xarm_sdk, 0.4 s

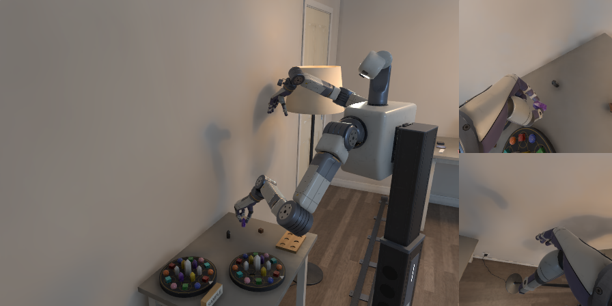R 605 -54 572, 0 0 -100, 100 0 0, 96, tips 15 -12 123, 21 106 124, 4 106 125, -13 107 122, -28 104 102. L 455 345 136, 0 1 -100, -85 -53 0, 5, tips 15 -32 124, 16 -60 125, 7 -45 63, -10 -42 56, -22 -41 51. Camera -528 1269 886, 72 -62 -30, -66 -75 -2
right.set_servo_cartesian([605.0, -53.7, 572.0, -180.0, 0.0, 90.0])
right.set_gripper_position(850)
right.move_thumb(15.0, -12.0, 123.1)
right.move_index(21.1, 105.6, 124.2)
right.move_middle(4.0, 106.3, 125.3)
right.move_ring(-12.5, 106.7, 121.6)
right.move_little(-28.1, 104.4, 102.2)
left.set_servo_cartesian([455.3, 345.2, 136.4, -179.8, 0.4, -57.7])
left.set_gripper_position(48)
left.move_thumb(15.2, -32.4, 123.6)
left.move_index(16.1, -60.4, 124.7)
left.move_middle(6.8, -45.3, 63.3)
left.move_ring(-10.4, -42.0, 56.3)
left.move_little(-21.7, -41.0, 51.3)

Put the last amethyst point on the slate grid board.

right.set_servo_cartesian([605.4, -54.0, 572.1, -180.0, 0.0, 89.9])
left.set_servo_cartesian([370.1, 405.7, 136.5, -179.9, 0.4, -63.1])
left.set_gripper_position(0)
left.move_thumb(16.2, -44.2, 120.0)
left.move_index(17.6, -49.1, 121.0)
left.move_middle(6.8, -45.3, 63.2)
left.move_ring(-10.1, -41.9, 56.5)
left.move_little(-21.0, -40.2, 52.0)
